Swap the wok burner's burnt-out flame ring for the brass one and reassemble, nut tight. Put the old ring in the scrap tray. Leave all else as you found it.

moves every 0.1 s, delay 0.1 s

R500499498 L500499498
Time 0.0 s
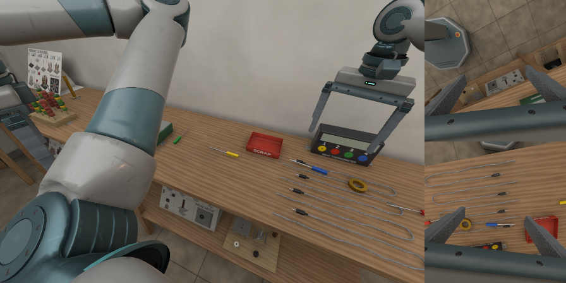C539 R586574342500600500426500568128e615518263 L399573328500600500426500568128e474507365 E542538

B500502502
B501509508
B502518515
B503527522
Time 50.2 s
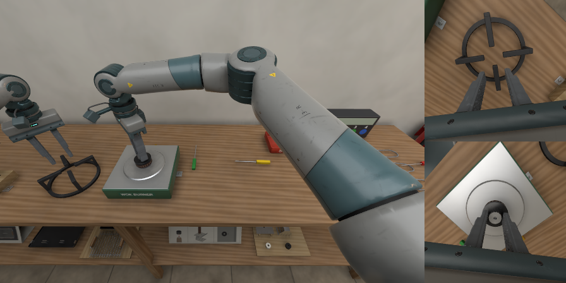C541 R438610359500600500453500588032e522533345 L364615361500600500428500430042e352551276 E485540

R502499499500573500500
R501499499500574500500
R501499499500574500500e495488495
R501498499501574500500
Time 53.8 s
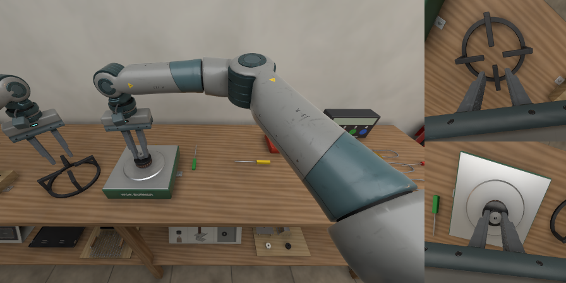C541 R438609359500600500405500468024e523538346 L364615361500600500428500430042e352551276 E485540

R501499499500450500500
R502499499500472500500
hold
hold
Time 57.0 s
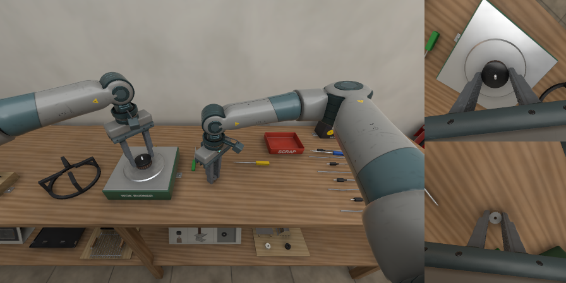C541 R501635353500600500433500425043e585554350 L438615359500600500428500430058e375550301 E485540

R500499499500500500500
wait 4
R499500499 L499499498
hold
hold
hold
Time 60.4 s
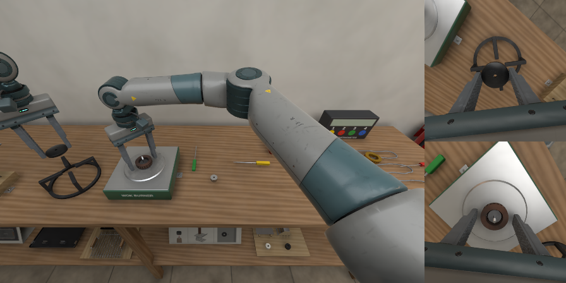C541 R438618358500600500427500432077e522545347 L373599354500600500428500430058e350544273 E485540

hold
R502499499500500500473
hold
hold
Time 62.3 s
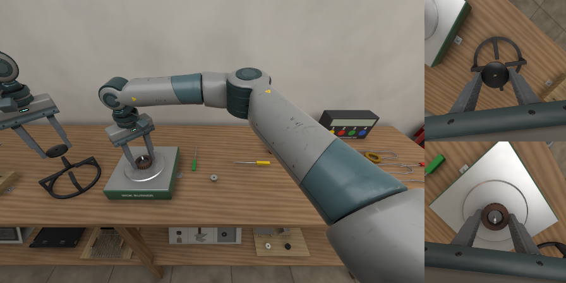C541 R438618359501600500427501432057e522545347 L373599354500600500428500430058e350544273 E485540

R504476499500502500500
R512461502500504501500
R523454505500507501500
R539456511500509500500 L502498499
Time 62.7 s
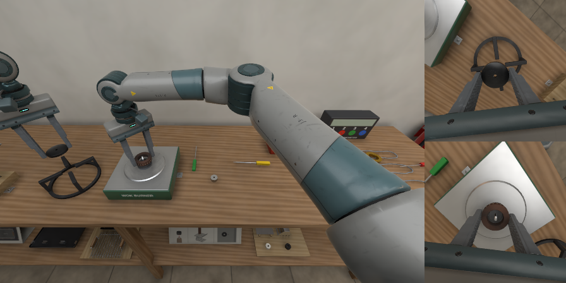C541 R440611359500600500425500434057e526540348 L373599354500600500428500430058e351544273 E485540

R553465515500511500500e547478508
R562476518499511500500
R566485519499511500500
R567492519499511499500
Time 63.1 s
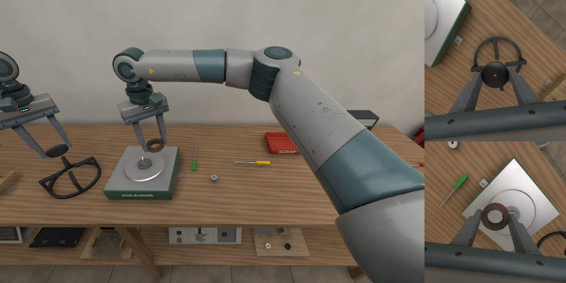C541 R456600364500600500417500444057e544534351 L373599354500600500428500430058e350544273 E485540

R568495519500511499500 L501498499
R568497520500511499500
R568498520500511500500
R568498520500511500500e557501496
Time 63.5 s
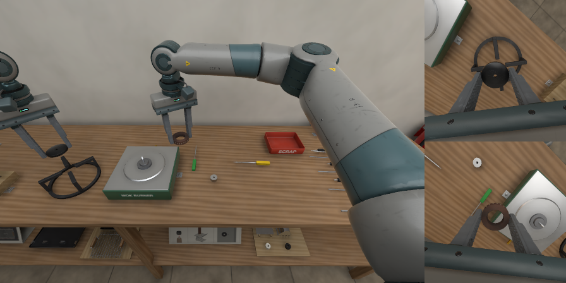C541 R478599371500600500411500454057e564534351 L373599354500600500428500430058e350544273 E485540

R569499519500511500500e555501494
R568498519500511500500e555502491
R568499519500511500500e551504490
R568499520500511499500e549505488
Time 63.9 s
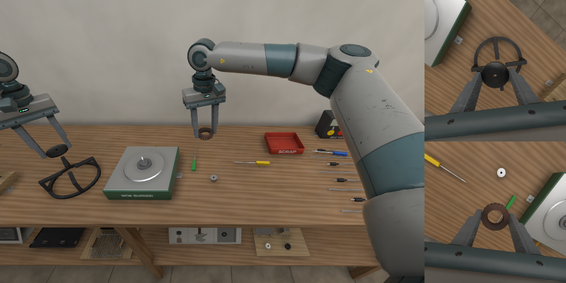C541 R500599377500600500406500466057e583534348 L373599354500600500428500430058e350545273 E485540

R568499520500511499500e548505486
R568499520500511499500e545505485
R568499520500511500500e543505484
R568498520500511500500
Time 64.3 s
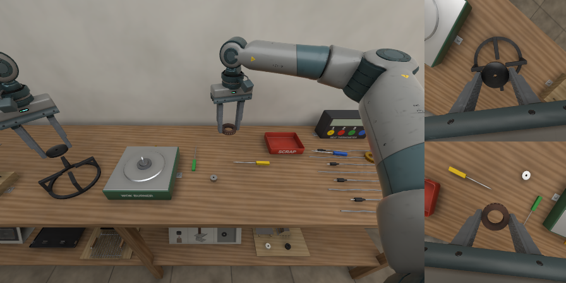C541 R522599384500600500403500478057e599536343 L373599354500600500428500430058e350544273 E485540

R568498519500511500500
R568499519500511500500
R568500519500511499500
R567502519500511499500
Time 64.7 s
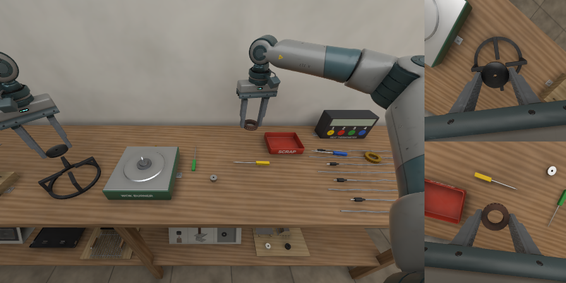C541 R544599391499600500400499490057e612538337 L373599354500600500428500430058e350544273 E485540

R567505519500511499500e525506485
R566510519500511500500e523508486
R564516519501511500500e520510488
R558527517501511500500e517513489
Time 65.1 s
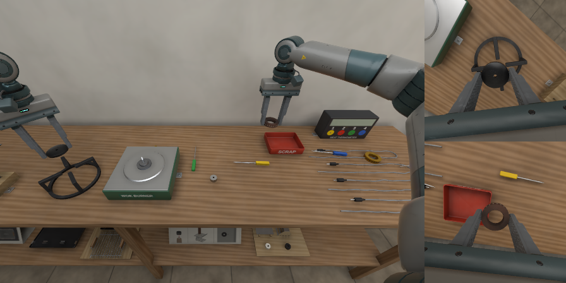C541 R565602398500600499400500503057e621541331 L373599354500600500428500430058e350545273 E485540

R550536514501511499500
R535539509501509499500
R521535505501507499500
R509524502
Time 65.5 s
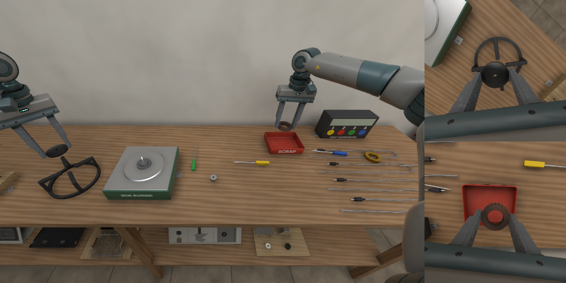C541 R580613402500600500401500514057e625546329 L373599354499600500428500430058e350544273 E485540

R504512500500502500500
R501503499
hold
hold
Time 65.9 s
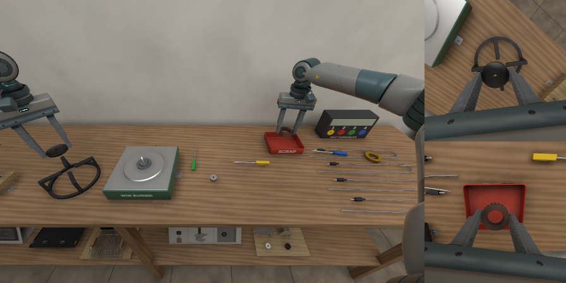C541 R582618403500600500401500517057e625547329 L373599354500600500428500430058e350544273 E485540

hold
hold
R499498498
R498498498
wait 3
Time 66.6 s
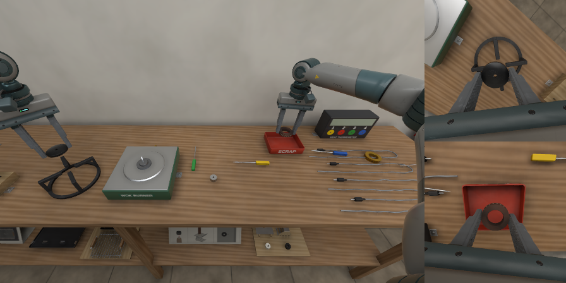C541 R582618403500600500401500517057e625547329 L373599354500600500428500430058e350544273 E485540

hold
R501510497
R502523494
R502534494
R502538496
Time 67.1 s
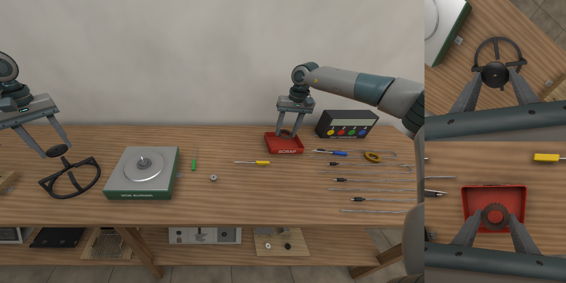C541 R582624402500600500401500517057e626550328 L373599354500600500428500430058e350544273 E485540

R501533497
R500525498
R500514498
R500505498501500500510
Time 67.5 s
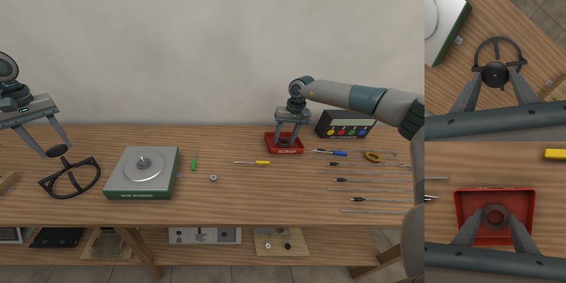C541 R582634401500600500401500517057e625554328 L373599354500600500428500430058e350544273 E485540

hold
R500499499
hold
hold
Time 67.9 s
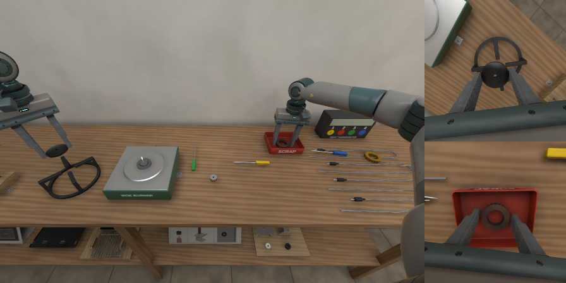C541 R582634401500600500401500517067e626554328 L373599354500600500428500430058e350544273 E485540

hold
hold
R500483498
R500468498500502500500
R502460498500508500500
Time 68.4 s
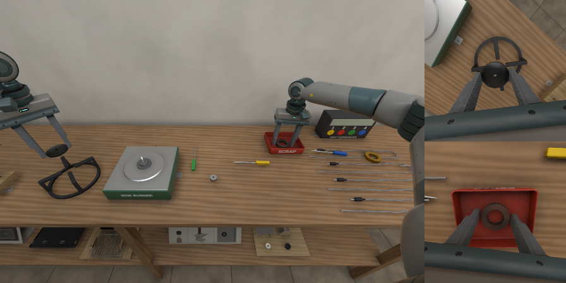C541 R582632401500600500401500517067e626553328 L373599354500600500428500430058e350544273 E485540

R505461497500515500513
R511467496500520500500e503486497
R517471496500523500500e505487495
R523477494499524500500
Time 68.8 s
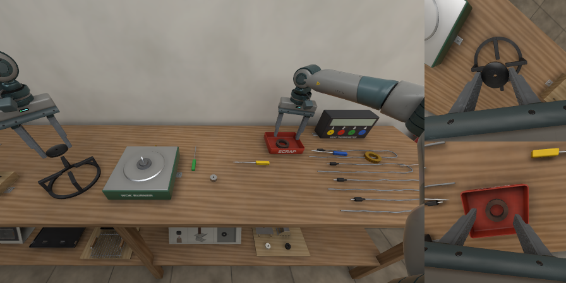C541 R585620401500600500406500533080e628548326 L373599354500600500428500430058e350544273 E485540

R528482493500524500500
R530487492500524500500
R531490491500525500500
R532493491500525500500
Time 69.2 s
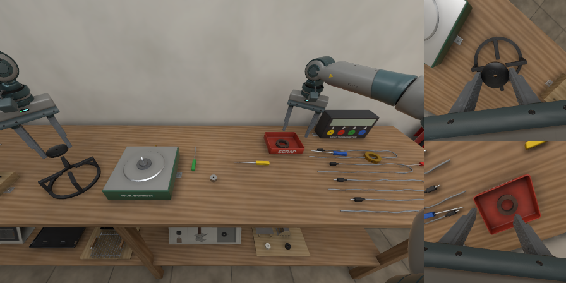C541 R593615399500600500418500557080e633547321 L373599354500600500428500430058e350544273 E485540

R532494491500525500500
R532496491500524500500
R532497491500524500500
R532498492500524500500
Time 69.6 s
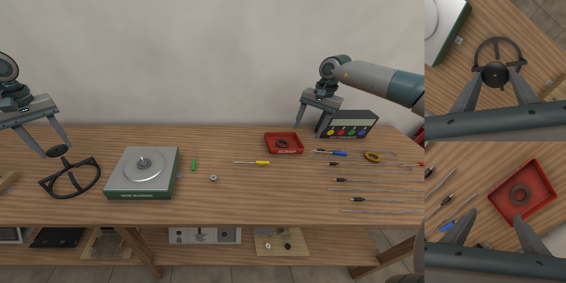C541 R604613396500600500438500578080e637547316 L373599354500600500428500430058e350544273 E485540

R533498492500525500500
R532499491500525499500
R532499491500525499500
R532499491500524500500
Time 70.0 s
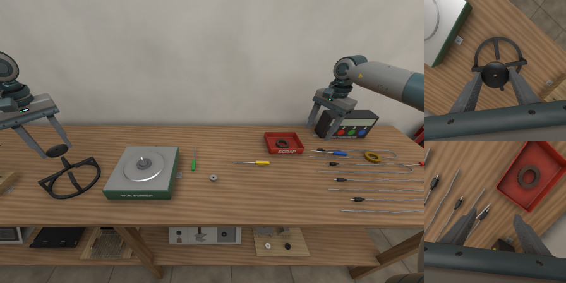C541 R614613394500600500462500592080e641548312 L373599354500600500428500430058e350544273 E485540

R532498491500524500500
R533498491500525500500e507498491
R533499491500525500500
R533499491500525500500
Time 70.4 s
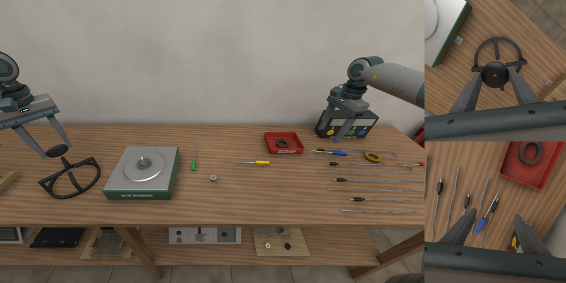C541 R625613391500600500489500599080e645548307 L373599354500600500428500430058e350544273 E485540

R532499491500524500500
R532498491500524499500
R532498491500524499500
R532498492500525499500
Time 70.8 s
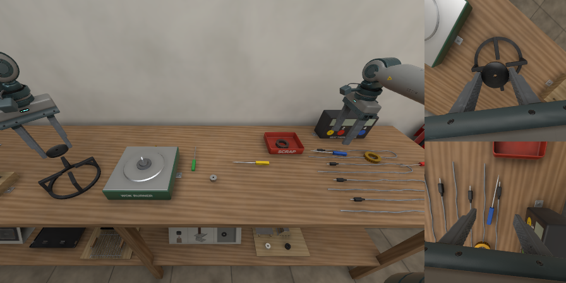C541 R636613389500600500517500599080e647549303 L373599354500600500428500430058e350545273 E485540

R532499492500525500500
R532500491500525500500
R532500491500524500500
R532501491500524499500
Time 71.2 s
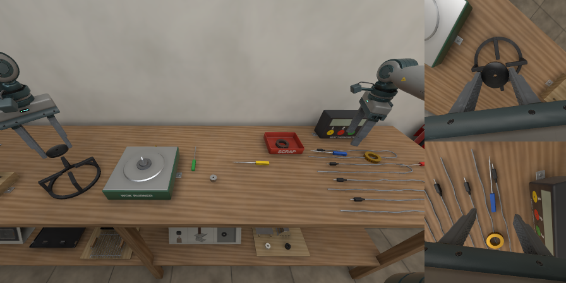C541 R647614386500600500544501590080e649550301 L373599354500600500428500430058e350545273 E485540

R532502491500524499500
R531503491500525499500
R531505491500525500500
R530507492500525500500
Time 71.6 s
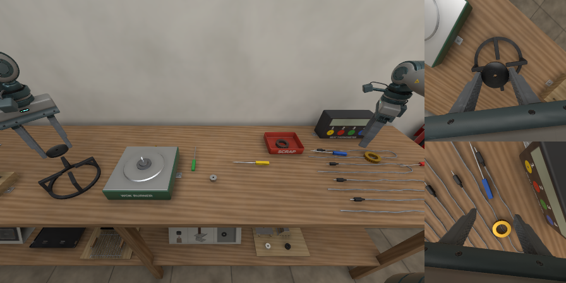C541 R657615384500600499567501574080e650550299 L373599354499600500428500430058e349545273 E485540

R530510492501524500500
R528513493501524499500
R526516492500524499500
R522521493500525499500
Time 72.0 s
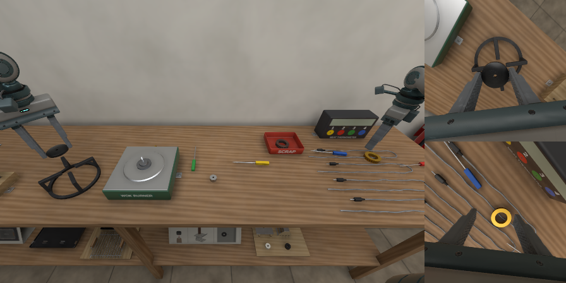C541 R667619382499600500585501553080e650552298 L373599354499600500428500430058e349545273 E485540

R517524494500524500500
R511523496500521500500
R506519497500516499500
R502511498501510499500
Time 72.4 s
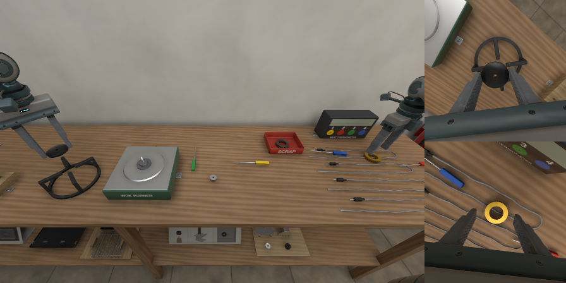C541 R672627380499600499596501529080e650554298 L373599354499600500428500430058e349545273 E485540

hold
hold
R499499499
R499499499500500500500
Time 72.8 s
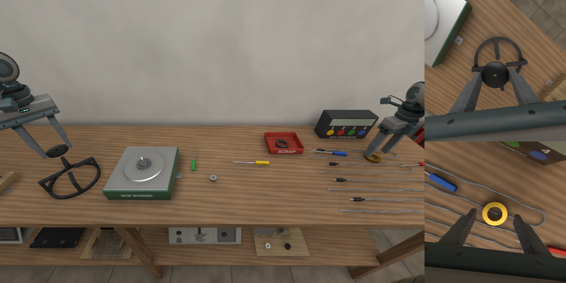C541 R673629380500600500597500523080e651554298 L373599354499600500428500430058e349545273 E485540

hold
hold
R499505498
R499512498500500500496
